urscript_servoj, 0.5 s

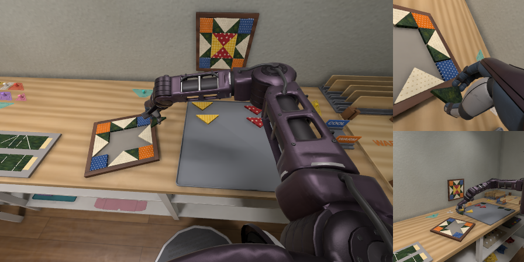R joints 89 26 -100 94 60 -54 53, 561 6 77, -1 -1 -100, 89 46 -1, 29, tips 13 18 105, 20 60 105, 5 61 105, -8 35 51, -18 34 46. Torso joints 624. Base. Head -17 52. Camera 124 -24 519, 59 -18 -78, -29 -96 0
servoj([1.5558, 0.4591, -1.7500, 1.6438, 1.0396, -0.9461, 0.9192])
rq_move(163)
set_thumb([0.013, 0.018, 0.105])
set_index([0.020, 0.060, 0.105])
set_middle([0.005, 0.061, 0.105])
set_ring([-0.008, 0.035, 0.051])
set_little([-0.018, 0.034, 0.046])
set_torso([0.624])
set_base([0.000, 0.000, 0.0000])
set_head([-0.2991, 0.8999])

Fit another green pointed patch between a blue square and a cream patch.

servoj([1.4789, 0.2184, -1.7594, 1.2824, 1.2336, -0.7606, 0.5170])
rq_move(211)
set_thumb([0.013, 0.023, 0.104])
set_index([0.020, 0.056, 0.104])
set_middle([0.005, 0.058, 0.105])
set_torso([0.625])
set_base([0.000, 0.000, -0.0001])
